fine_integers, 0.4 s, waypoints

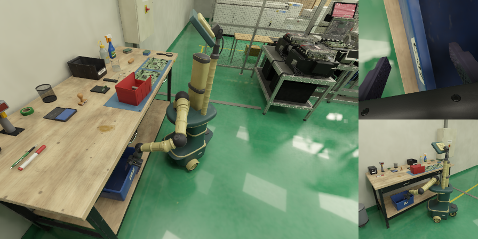R 607 136 416, 45 6 -89, 69 -66 30, 82. Camera 732 874 1565, -45 -60 -66, -83 56 5
60657,13595,41608,26667,12219,6745,8228

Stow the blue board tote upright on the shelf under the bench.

54295,17661,45989,24767,11910,7269,10961
